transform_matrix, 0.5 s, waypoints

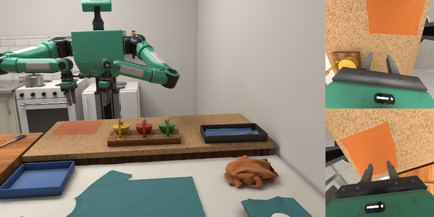R 441 -120 160, 2 8 -100, 98 -19 1, 42. L 478 72 161, -2 -9 -100, -98 19 0, 42. Base. Camera 2007 298 503, -97 5 -25, 6 100 -3
right matrix: 0.193 0.981 0.023 0.441 0.977 -0.194 0.083 -0.120 0.086 0.007 -0.996 0.160; gripper: 0.042
left matrix: -0.191 -0.981 -0.016 0.478 -0.978 0.192 -0.088 0.072 0.089 -0.002 -0.996 0.161; gripper: 0.042
base: 0.000 0.000 0.000

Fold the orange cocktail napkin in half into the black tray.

right matrix: 0.039 0.999 0.005 0.499 0.996 -0.039 0.078 -0.208 0.079 0.002 -0.997 0.071
left matrix: -0.040 -0.999 0.002 0.508 -0.995 0.039 -0.093 -0.010 0.092 -0.006 -0.996 0.072
